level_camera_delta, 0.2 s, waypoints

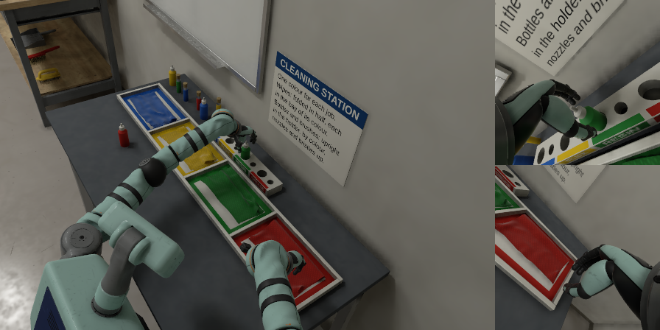R 166 914 569, 2 100 5, 81 -4 58, 27, tips 13 19 104, 18 59 105, 3 59 105. L 61 978 1152, 8 99 10, -69 13 -71, 57, tips 13 -4 105, 18 -74 105, 3 -74 105. Base. Camera 1066, 5 68 73, 100 -7 0

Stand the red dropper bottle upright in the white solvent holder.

R500500500500500500499t500500500i500500500m500500500 L496468498500499498500t500500500i500500500m500500500 B500500500
